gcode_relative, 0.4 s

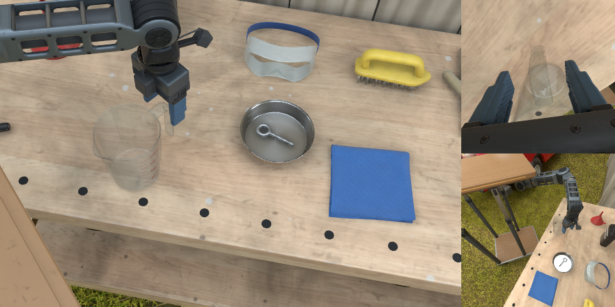R 506 -586 1013, -1 1 -100, -98 -18 1, 64. Camera -69 -303 1917, 40 -31 -86, -57 -82 3

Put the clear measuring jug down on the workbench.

G91 G1 X0.1 Y-0.1 Z66.0 A-0.2 B0.1 C0.0 S93.6
